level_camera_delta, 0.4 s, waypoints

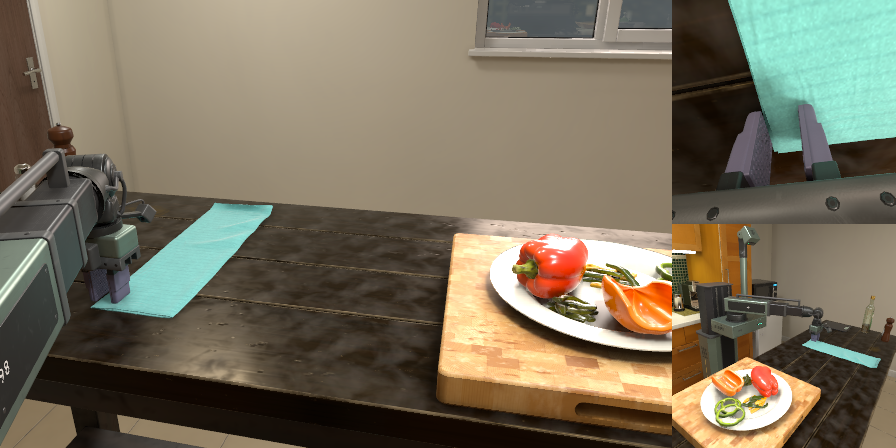R -357 436 804, 1 100 0, 97 -1 -24, 26. Base. Camera 453, 0 38 93, 100 1 0

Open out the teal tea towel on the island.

R500505500 B500500500
